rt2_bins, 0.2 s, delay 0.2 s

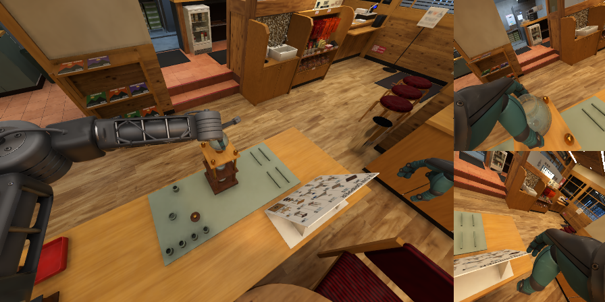R 536 -458 411, 0 0 -100, 99 -11 0, 62, tips 15 8 125, 23 85 126, 6 85 126, -10 41 66. L 640 144 352, 17 -21 -96, -76 -65 1, 79, tips 15 1 124, 23 -93 125, 6 -93 125, -10 -43 56. Head 13 52. Camera 234 16 814, 61 13 -78, 22 -98 0

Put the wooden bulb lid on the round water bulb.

0 128 128 128 128 128 128 91 128 128 128 128 128 128 128 128 128 128 128 128 128 128 128 128 128 128 0 128 124 129 128 129 128 128 133 128 128 128 131 128 128
